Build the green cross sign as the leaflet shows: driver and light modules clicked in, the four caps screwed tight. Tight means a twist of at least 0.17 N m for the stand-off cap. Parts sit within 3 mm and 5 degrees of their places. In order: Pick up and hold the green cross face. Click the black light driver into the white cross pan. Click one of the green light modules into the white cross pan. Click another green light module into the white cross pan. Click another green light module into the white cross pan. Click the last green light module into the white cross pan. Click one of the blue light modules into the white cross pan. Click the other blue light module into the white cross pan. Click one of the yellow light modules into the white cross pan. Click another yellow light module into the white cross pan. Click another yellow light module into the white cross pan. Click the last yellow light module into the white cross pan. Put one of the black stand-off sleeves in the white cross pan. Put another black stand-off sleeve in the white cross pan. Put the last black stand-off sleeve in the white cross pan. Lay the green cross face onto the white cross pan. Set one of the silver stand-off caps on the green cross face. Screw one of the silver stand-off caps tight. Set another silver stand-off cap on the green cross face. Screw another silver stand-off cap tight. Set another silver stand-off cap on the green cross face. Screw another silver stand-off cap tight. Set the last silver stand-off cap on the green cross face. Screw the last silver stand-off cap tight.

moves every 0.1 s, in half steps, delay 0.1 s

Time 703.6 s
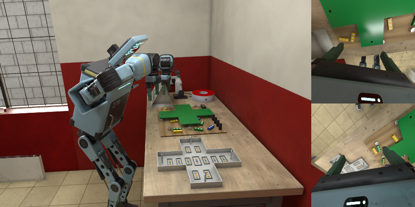C519 R492601565500600501533499595110e444559506 L513616646500600500468500405110e512577722

hold
B500498503
B498493512
B496487524
B495481536
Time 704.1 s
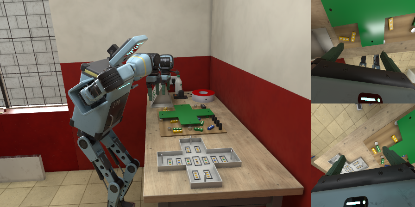C519 R493601566500600501529499596110e447559505 L511616648500600500471500404110e507577723

B494475545
B494470553
B493467558
B493465562
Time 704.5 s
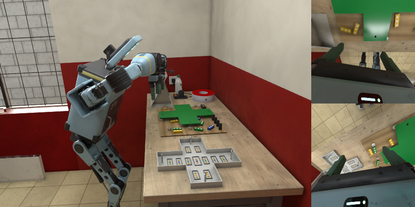C519 R496601569500600501514499599110e459559502 L501616652500600500486500401110e485577727

B493465563
B493466562
B493469557
B493472551
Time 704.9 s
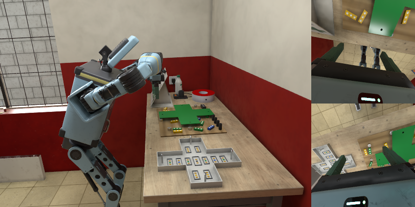C519 R498601573499600501496499600110e475559501 L488616656501600500505500400110e459577726

B494476543
B496482533
B498488522
B499495511
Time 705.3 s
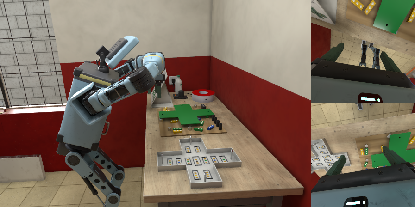C519 R499601576500600501485499599110e484559501 L480616657501600500515500401110e444577724

B497497508
B493493517
B487486533
B482479548
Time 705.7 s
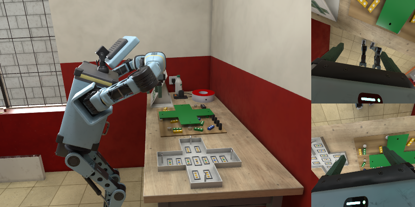C519 R498601579499600500480500598110e486559503 L475616659500600500521500402110e434577723

B478474560
B476470567
B475468571
B474469571
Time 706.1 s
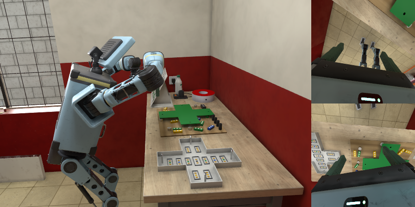C519 R491601585499600500461499592110e495559509 L452616659501600500539500408110e401577715

B475470568
B478473562
B482478552
B487484539
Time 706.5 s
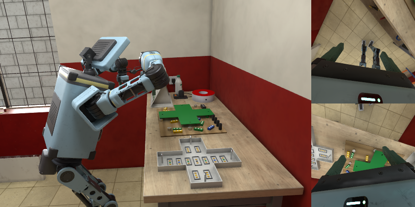C519 R483600590499600500445499583110e501559516 L431616655501600500556500417110e370577701

B492490524
hold
hold
hold
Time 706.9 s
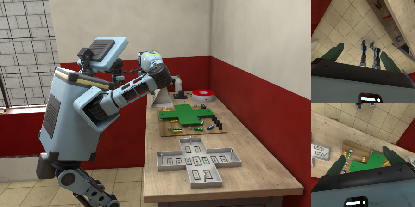C519 R481601591499600500441499581110e503559518 L427616654501600500559500419110e364577697

hold
hold
R501500496500500500496 L500500497
R506504486500502500500 L507504496497498497500
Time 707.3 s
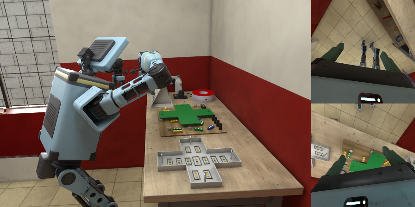C519 R482601591499600500441499581106e503559518 L427616655500600500559500419110e364577697

R512508472500506500492 L514508494492494494496
R519512453500510500500 L523512489489490491500
R527516437500514500489 L528516483486486489497
R535520421500516500500e501524415 L536520479482484484500
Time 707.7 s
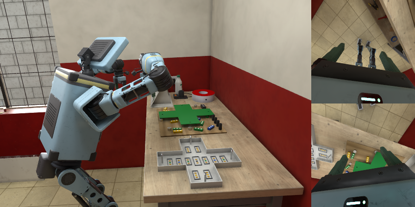C519 R486603582499600501447499585087e504563507 L432619652507599493564490424103e364579697

R539522408500520500488e494528402 L543522478479482481496
R542524403499520499500e488534399 L547522476478480480500
R542526400499520499488e481540401 L547524476479480479497
R540524401500520500500e474542405 L547522476480480477500
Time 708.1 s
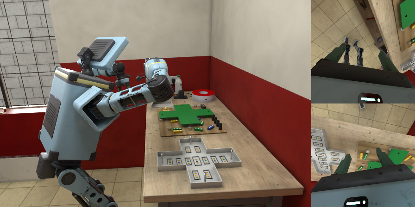C519 R495608561500600501460499592063e502570486 L442624648523595479571469437096e363585698

R540524401499522501489e468544408 L547524476480478474496
R542524403497522500500 L550522479480478474500
R540524407499520499492 L550522479482480476497
R535522418500516500500 L550522479483480474500
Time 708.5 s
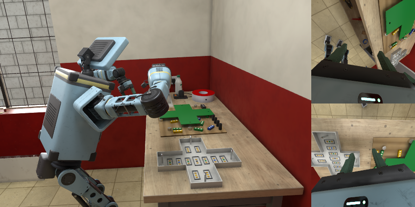C519 R504614540500600500475500597044e494580466 L452628643544585472572448455089e363591699

R529518430500514500496 L548522481485480473496
R523512446499512499500 L547522482486480472500
R514508463497508500500 L547522482487478473497
R509506483 L547520482487478473500e517536494
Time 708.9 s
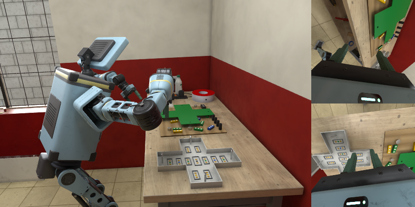C519 R509617528500600500483500599040e488587458 L463633639564571472566430472082e364599699

R503502494 L547518482489480472496
L548520483490480470500
L547520485492480469496
L547518485492478469500
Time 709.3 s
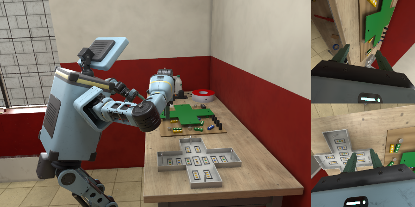C519 R509617527500600500484500599040e488587458 L473638635582553478552415487074e369612696

L547518485495478469497
L547516485495478469500
L547516485496480467497
L545516486497480469500e513608434
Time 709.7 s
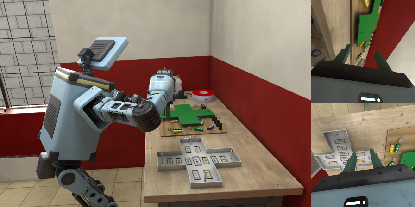C519 R509617527500600500483500599040e488587458 L483642631594532490532405498068e374632688

L543516486499480470497e506614421
L537514489500482472500e502602419
L528512492500484477500e499584422
L521506496500488483500e498562435
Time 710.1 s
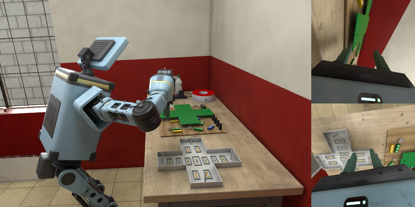C519 R509617527500600500483500599040e488587458 L491645629599514503514401502065e375653671

L516504496502492487500e498544449
L509504497501494493500e496528467
Le496514482
hold
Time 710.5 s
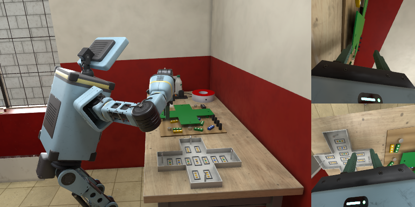C519 R509617527500600500483500599040e488587458 L493646628599508507508400501065e374660664

hold
hold
L507508499
L514516494
L526518492
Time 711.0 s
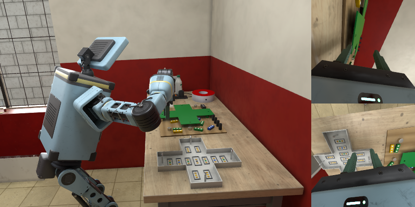C519 R509617527500600500483500599040e488587458 L494647628599508507508400501065e375660662

L534516495500502500500
L538508499
L540502500
L535500502
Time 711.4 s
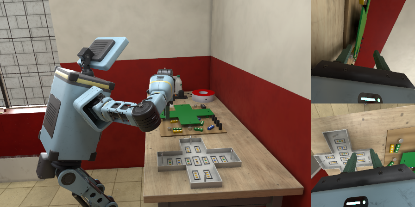C519 R509617527500600500483500599040e488587458 L501650627599508506508400501065e381660659

L528500503
L516500502
hold
hold
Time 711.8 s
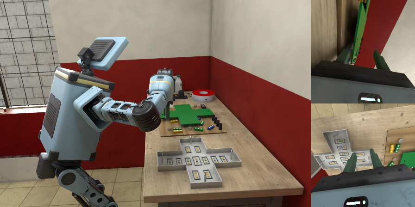C519 R509617527500600500483500599040e488587458 L506650628599508506508400501065e384660658

L499500499500500500460
L500500500500500500460
L500500500500500500460
L500498500500500500460
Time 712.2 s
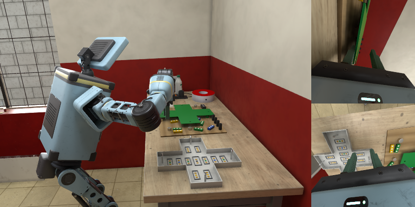C519 R509617527500600500483500599040e488587458 L506650628599508506508400501029e384660658

L500498500500500500471
hold
hold
hold
hold
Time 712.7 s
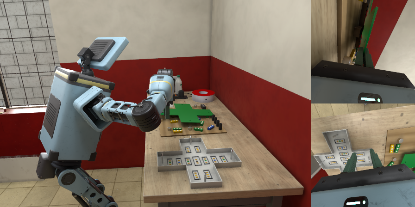C519 R509617527500600500483500599040e488587458 L506650628599508506508400501004e384660658

hold
L499488499501500496500
L499474499501500490500
R500500500 L499450499502500484500e500512483
L499430496502500482500
L496412496503500480500
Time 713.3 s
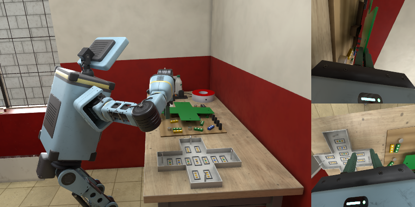C519 R509617528500600500483500599040e488587458 L506643627600504507504400501004e384660657

L494398500503500477500e516488504
L487392504502498473500e515486507
L479388507502498473500e511488506
L469386508503498469500e507494501
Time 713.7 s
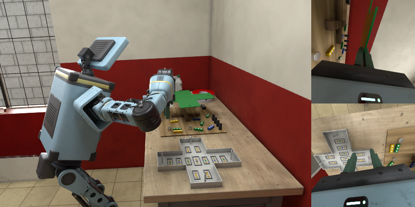C519 R509617528500600500483500599040e488587458 L504622628599490508490400500004e388657659

L463386511503496466500e501500499
L456392518505494465500e497506494
L449394522505494465500
L443402531506490463500
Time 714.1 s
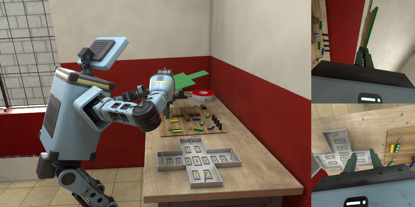C519 R509617527500600500483500599040e488587458 L496598631594469511469405497004e388657659

L439406538506488463500e489508497
L436416546506486466500e484504504
L432418553507484468500e483506506
L429424556507482468500
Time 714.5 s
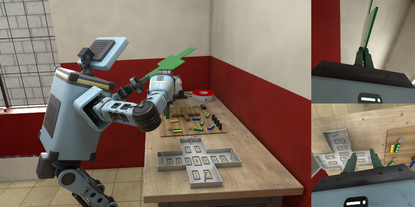C519 R509617527500600500483500599040e488587458 L482579640583447518448415489004e385658660

L427426557509480466500
L425428555510480468500
L422434555510480470500e487514484
L419440554512478472500e487514484
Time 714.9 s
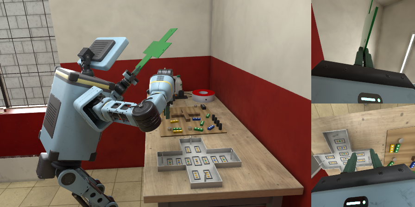C519 R509617527500600500483500599040e488587458 L466564652566429525433430475004e382661658

L419448552512476472500e493520470
L418454550513474473500e500524458
L416458549514474475500e509524449
L415460547516474476500e517520446
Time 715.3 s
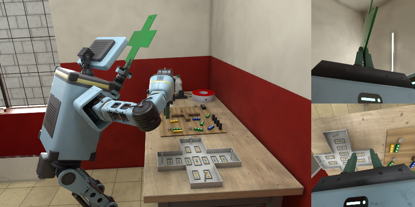C519 R509617528500600500483500599040e488587458 L448553664545415528428447456004e381665650

L415462545514474477500e524512448
L415464539516472479500e534506447
L415470533516472479500e547500440
L416478529516470482500e554492438
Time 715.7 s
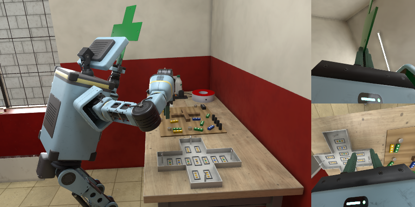C519 R509617528500600500483500599040e488587458 L430546672527407524431464437004e387667640

L397472526521464476500e563482438
L384474519523460475500e560478450
L414490515514466483500e533488482
L436490509513474490500e514492509
